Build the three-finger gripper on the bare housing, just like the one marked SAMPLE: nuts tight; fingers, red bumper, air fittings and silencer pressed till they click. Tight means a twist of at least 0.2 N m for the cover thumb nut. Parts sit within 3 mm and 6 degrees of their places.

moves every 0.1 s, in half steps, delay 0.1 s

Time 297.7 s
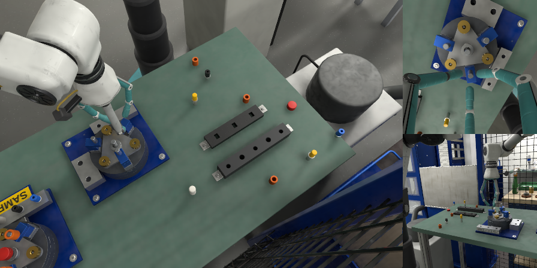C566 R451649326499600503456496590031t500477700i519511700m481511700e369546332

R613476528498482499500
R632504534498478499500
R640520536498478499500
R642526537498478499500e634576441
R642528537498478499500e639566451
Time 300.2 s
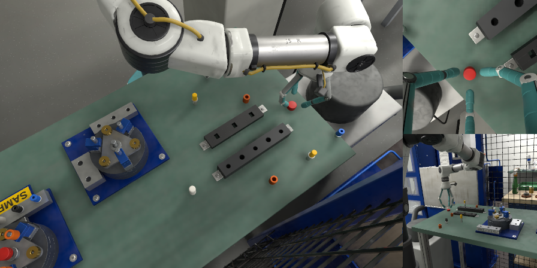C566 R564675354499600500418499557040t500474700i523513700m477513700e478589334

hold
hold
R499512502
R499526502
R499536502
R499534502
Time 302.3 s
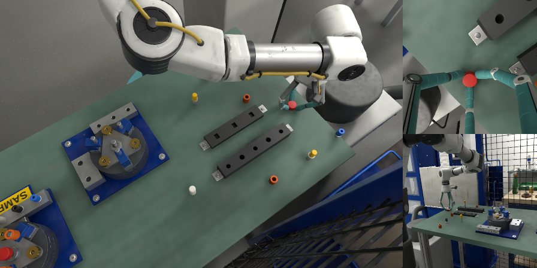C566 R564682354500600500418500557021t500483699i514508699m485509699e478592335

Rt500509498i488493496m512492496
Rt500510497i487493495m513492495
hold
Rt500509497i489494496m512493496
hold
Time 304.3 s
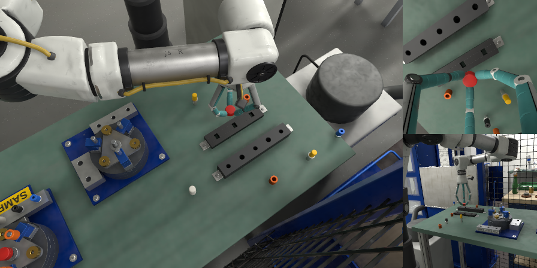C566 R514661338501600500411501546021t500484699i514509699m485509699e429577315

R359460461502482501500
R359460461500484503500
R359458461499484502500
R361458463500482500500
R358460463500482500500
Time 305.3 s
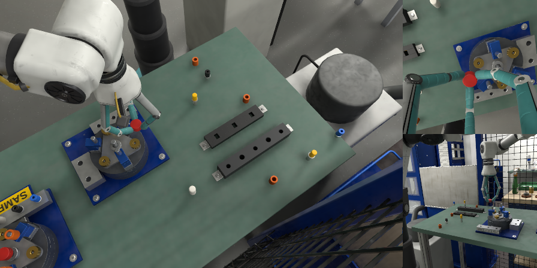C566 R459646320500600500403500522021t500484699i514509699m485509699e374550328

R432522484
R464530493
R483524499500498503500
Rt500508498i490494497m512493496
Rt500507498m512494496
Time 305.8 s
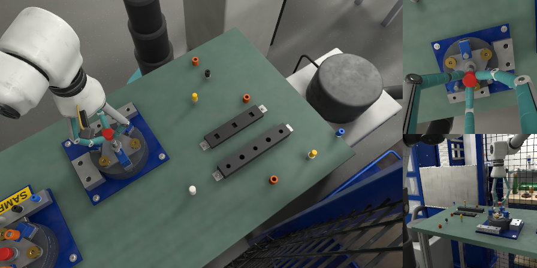C566 R445649317500600500401500516021t500483699i514509699m484508699e365544336

Ri491494497m511494496
Rm511495496
Rt500506498i491495497m510495496
hold
R503498503
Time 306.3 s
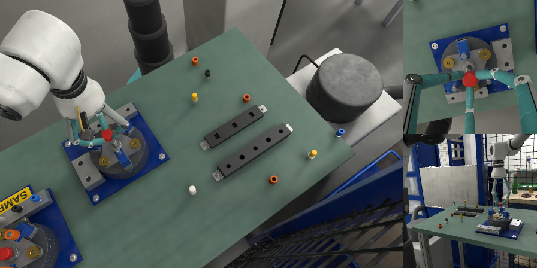C566 R445650316499600500401499516021t500483699i514509699m485509699e365545336

Rt500508498i489494496m512493496
Rt500509497i487493495m514492495
Rt500510497
R500496503
Rm514491495
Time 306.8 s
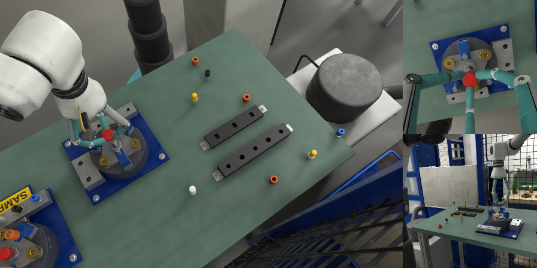C566 R445650316499600500401499516021t500484699i514509699m485509699e365545335

hold
R500500503501500498500
R503510500506500500500
R503522497510500501500
R503530497510500501500
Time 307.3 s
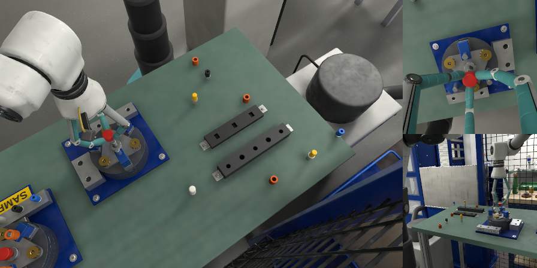C566 R445650316500600501401500516021t500484699i514509699m485508699e365545335

R501530498507500501500
R500526503
R499520504
R499516504i487492495m515493495
R500512503
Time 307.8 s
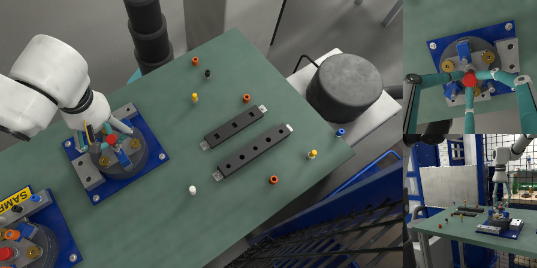C566 R446656316499600506401498516021t500484699i514509699m485508699e368547333

R500510503
R500508503
R500506503
hold
hold
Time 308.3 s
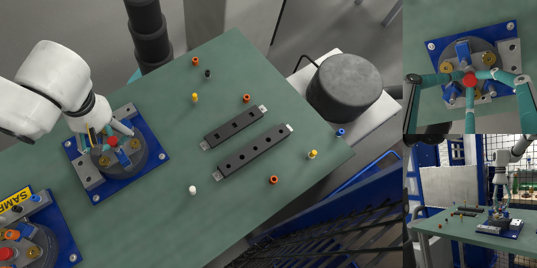C566 R446659316499600506401498516021t500484699i514508699m485509699e369547332

hold
Rt500513496i482490493m519488493
Rt500524490i468482484m532480484
Rt500535484i456475474m545473474
R500504503
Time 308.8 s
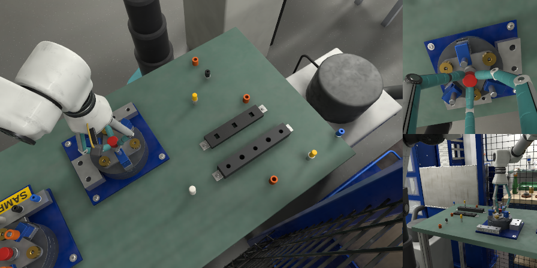C566 R446659316499600506401498516019t500485698i513508699m485509699e369547332

R500510503i456474474m546473473
R500516503
R500520503m545473474
R500524503m545472473
R499526504
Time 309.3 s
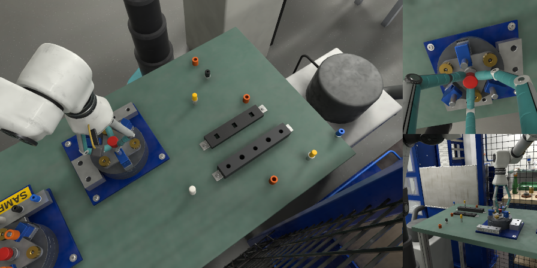C566 R446660316499600506401498516018t500486697i513509698m486510699e369548332

Rt500533485m545472474
hold
R497514503
R499504504
R499496504
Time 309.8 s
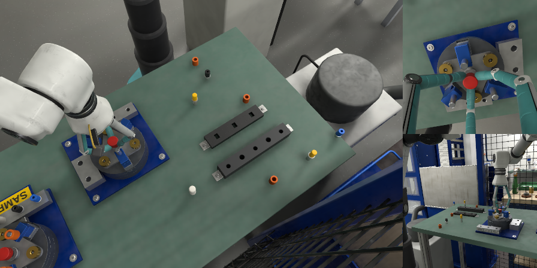C566 R446660316499600505401498516018t500486697i513509698m486510699e370548331

R499490504
R500484503
R500482503
R502482504
hold
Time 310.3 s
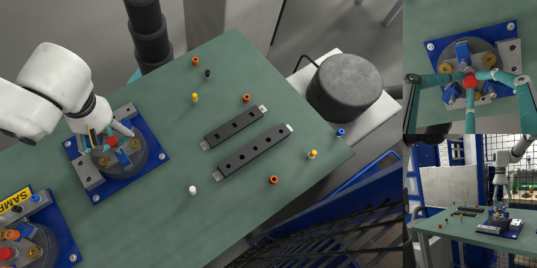C566 R446659316499600506401498516018t500486697i513508698m485510699e369547332

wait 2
R500492503t500526489i466480482m536479482
R499494504t500509497i488493496m513493496
Rt500499500i501500500m499500500
Rt500499500i501500500m499500500
Rt500499500i501501500m499501500
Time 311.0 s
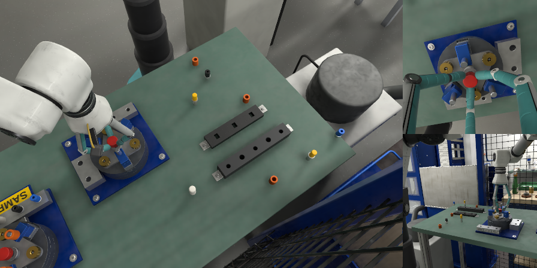C566 R446659316499600506401498516021t500485698i514509699m484510700e369547332

Rt500499499i501501499m499501499
R500498503t500495500i505503499m496502499
Rt500493501i505502500
Rt500494502i505502501m497501500
hold
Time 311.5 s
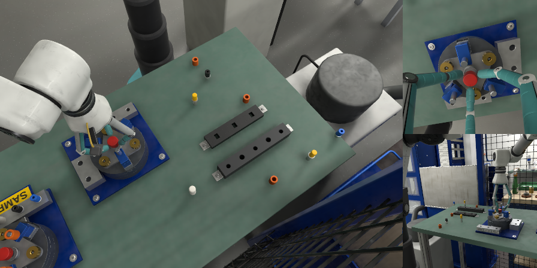C566 R446658316499600506401498516032t500479698i519512698m480513699e369547332

R499498504
Rt500499500
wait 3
R500478503
R502456507t500501500i498499500m501499500
R512434520t500503500i495497499m504497499
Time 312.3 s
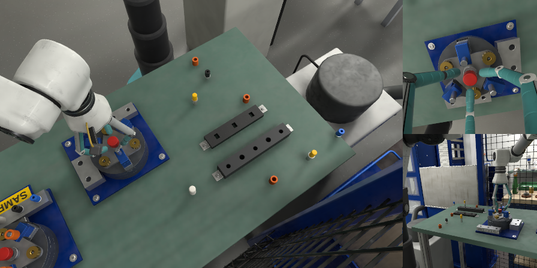C566 R446657316499600506401498516037t500475699i521513699m479513699e369547332

R523428544499498502500t500514496i482489494m517489494
R544446572497496500500t500501500i498498500m501499500e504510495
R562472597i505503502m495503502
R573498615498494499500t500493503
R578514622i505503501
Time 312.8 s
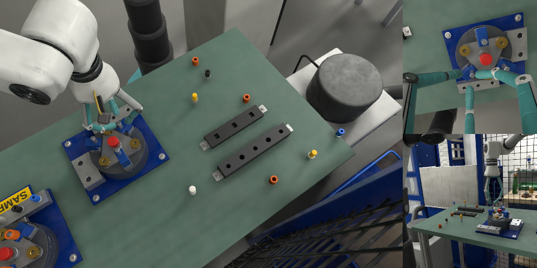C566 R453647327499600504401499514029t500478699i517510699m482510699e368547332

R578524624498494499500
R578526624
R578528624497494500500
R578528624
R578528624497494500500
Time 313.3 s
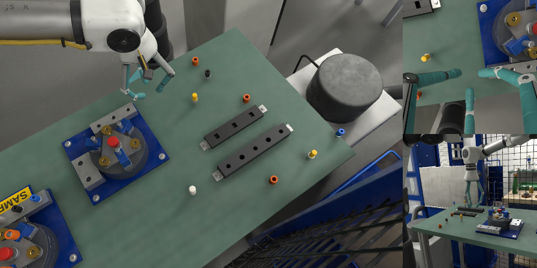C566 R468653351499600503401499511033t500477700i520512699m480511699e385557322

R577528626
R577528626498494499500e653582475
R577528626
R578532622497494497500
R572540616
